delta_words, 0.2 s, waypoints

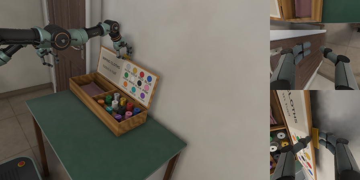R -8 403 1127, 43 82 39, 61 -58 54, 20, tips 0 -19 145, 12 18 146, -12 19 146. L -516 548 1194, 42 86 27, -65 50 -57, 24, tips 0 21 145, 12 -20 146, -12 -20 147. Base. Camera 736, 6 50 86, 99 -13 0

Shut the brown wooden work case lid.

R left 1 down 5 open 4t500498501i500502501m500502501 L right 0t500500500i500500500m500499500
